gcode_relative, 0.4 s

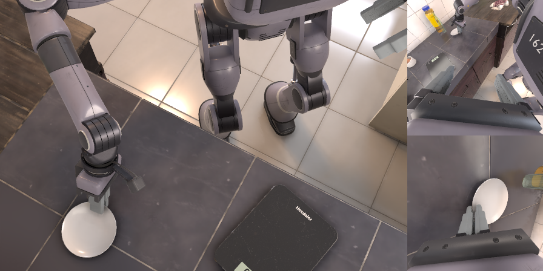R 441 -555 26, 35 -27 -90, 71 -56 44, 8. L 336 33 270, -1 -79 -61, -91 26 -33, 94. Camera 723 -406 1001, -35 10 -93, 28 96 0

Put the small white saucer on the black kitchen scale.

T1 G91 G1 X23.2 Y31.4 Z62.0 A-0.3 B-0.2 C4.3 S0.0
